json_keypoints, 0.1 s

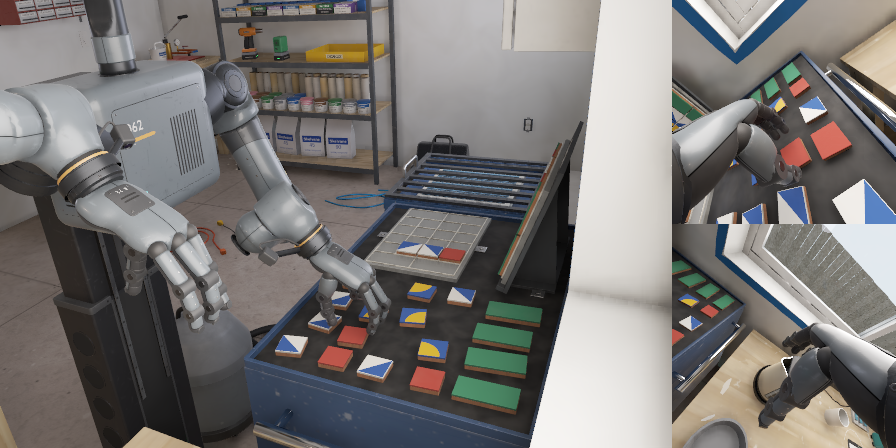R 418 -332 272, 0 0 -100, 100 0 0, 96, tips 17 -13 122, 29 106 123, 6 107 125, -18 107 121. L 470 -10 40, 2 1 -100, -99 -14 -2, 54, tips 17 -11 123, 27 -82 124, 6 -82 124, -13 -40 67. Base. Camera 844 -728 597, -43 80 -42, 89 45 -7
{"right": {"points": [418.7, -332.1, 391.7, 360.1, -332.3, 272.0, 476.1, -332.1, 271.5], "thumb": [16.9, -12.7, 121.9], "index": [29.1, 106.0, 123.5], "middle": [5.6, 107.0, 124.6], "ring": [-18.0, 106.8, 121.1]}, "left": {"points": [468.1, -10.8, 160.4, 433.3, -15.1, 39.8, 506.5, -5.0, 41.0], "thumb": [16.9, -11.4, 123.4], "index": [26.8, -81.9, 124.3], "middle": [5.6, -82.0, 124.3], "ring": [-13.1, -40.3, 67.0]}, "base": [0.0, 0.0, 0.000]}

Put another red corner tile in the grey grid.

{"right": {"points": [418.6, -332.1, 391.6, 360.0, -332.4, 271.9, 476.0, -332.1, 271.4], "thumb": [16.8, -12.7, 121.9]}, "left": {"points": [467.8, -10.0, 146.3, 432.9, -14.3, 25.7, 506.5, -4.1, 26.9], "thumb": [17.3, -11.6, 123.4], "index": [26.5, -81.9, 124.2], "ring": [-13.2, -39.7, 67.0]}}
